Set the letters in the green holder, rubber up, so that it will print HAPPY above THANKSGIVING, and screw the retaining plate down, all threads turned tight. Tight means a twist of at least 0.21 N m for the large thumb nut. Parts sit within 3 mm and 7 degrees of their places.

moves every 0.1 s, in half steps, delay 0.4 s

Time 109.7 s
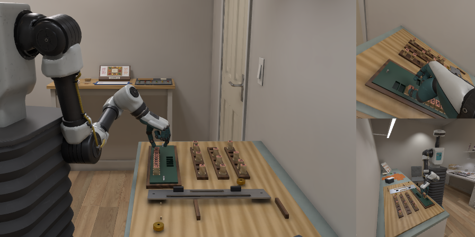C515 R490618599504599510600496503014t515526625i516568625m506543570r490541561l478539555e439595523

R575494523494500502500
R549498514496500500500
R529500507l500500501
R512500504
hold
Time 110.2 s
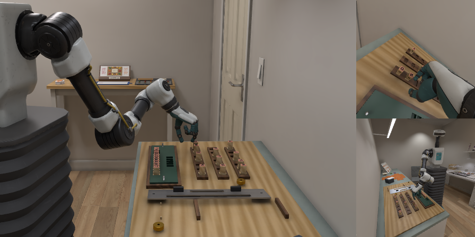C515 R516617607500600502600500505014t516527625i516568625m506543574r490540566l479539558e458585534

hold
hold
hold
hold
hold
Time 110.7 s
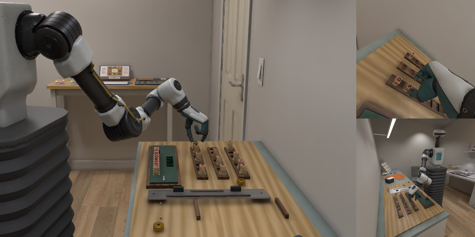C515 R522618609500600500600500505014t516527625i516568625m506543574r490540566l479539560e460583536

R495496498
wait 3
R497514499
R497532499
R497538499
R497526499
R497512497
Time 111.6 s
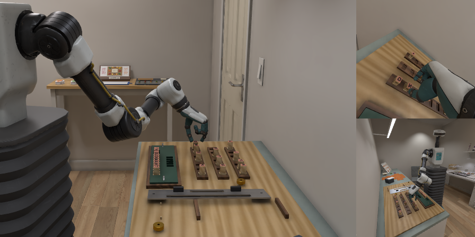C515 R521618609500600500600500505014t516527625i516568625m506543574r490540566l479539560e460583536

hold
hold
R499496498t499506500i499496500
hold
Rt500506500i500496500
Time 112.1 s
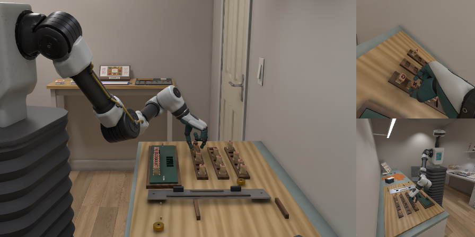C515 R521625609500600500600500505014t516527625i516568625m506543574r490540566l479539560e458584536

R497496499t500505500i500495500
Rt500505499
Rt500503499i500498499
Rt501508498i501494498m500501499r500500499l500501499
Rt501512496i502489496m500500497r500500497l501500497
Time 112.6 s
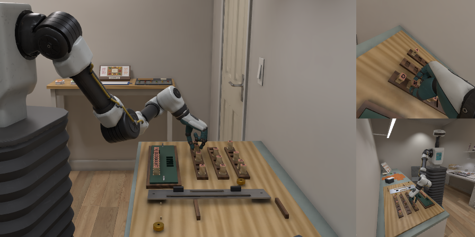C515 R521625609500600500600500505006t515532625i515564625m506543574r490540566l479539560e458584536

R497494499t501513495i502488496l501500497
R497484499t501513496i502487496m500500497r500500497l501500497
R497468499m500500497r500500497l501500497
R491446499498498501500m500500497r500500497
R478432498m500500497r500500497l500500498
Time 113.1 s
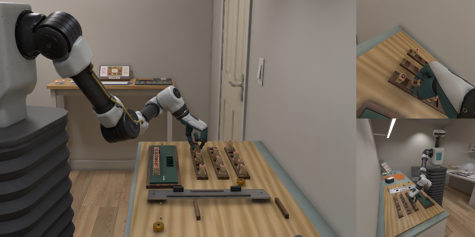C515 R521625609500600500600500505003t515535624i515563625m506543572r490540564l479539558e458584536

R443440498495498504500
R407462495493498505500m500500497r500501497l500501498
R385484494490498506500
R380494493490498506500m500500497
R380504493486498508500m500501498r499501499l500501499
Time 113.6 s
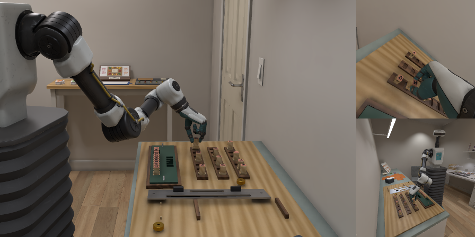C515 R520616609500600499600500505003t515535624i515562625m507544568r491540560l479539554e459583536

R391512493484498509500
R426522494483500511500
R462530496481500512500m500501499r500501499l500501499
R488528496485502511500
R497520497490502506500
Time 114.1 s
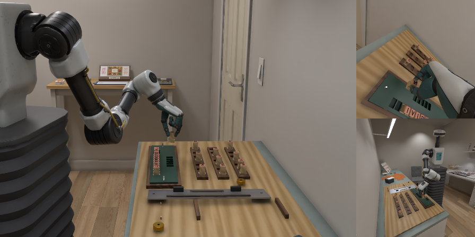C515 R494612608495600492600506507003t515535624i515562625m507544564r490541557l479540552e443588539

hold
R497498499498500501500
R497496499
hold
hold
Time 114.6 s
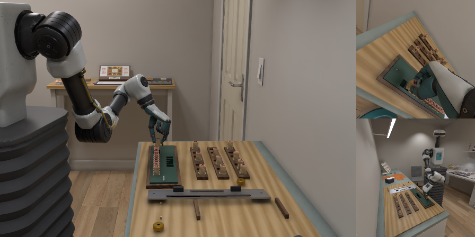C515 R484619606486597479599515505004t515535624i515562625m507545563r490542556l478542551e437587543

hold
hold
R494500492502500495500
R492506486504500490500
R490508487
R494506492
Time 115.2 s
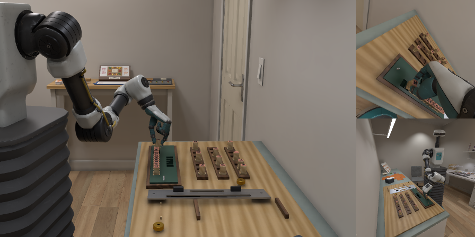C515 R484619606486597478599515505004t515535624i515562625m507545563r490542556l478542551e437587543

R499502498
R501504502
R503500503
R502498504501500497500
R497498497511502491500
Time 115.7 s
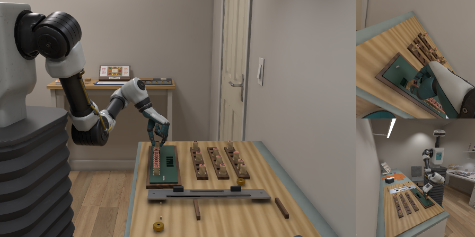C515 R483621604491598480599511505004t515535624i515562625m507545563r490542556l478542551e435589540

R492500490524502486500
R489502483530502483500
R490504482527502482500
R493510488519502488500
R493514494512500493500
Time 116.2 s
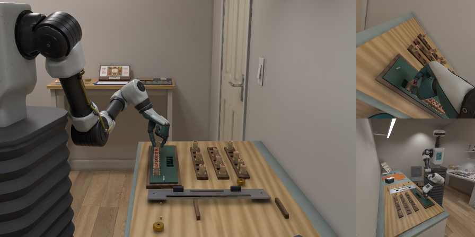C515 R484622605495599487600506505004t515534624i515562625m507545563r490542556l478542551e433591537

hold
Rt503513496r500501500
R497498499
hold
hold
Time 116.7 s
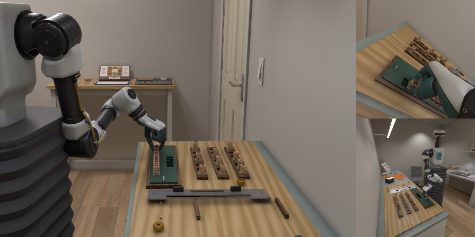C515 R483625603504600502600496504004t515534624i515562625m507545563r490542556l478542551e429595527

R499500498t501507498i501494498
Rt499500500i500499500
Rt500498500i500502500
R498496501t500496500i500504500
R498484501t500496500i500504500
R501472502t500496500m500500501
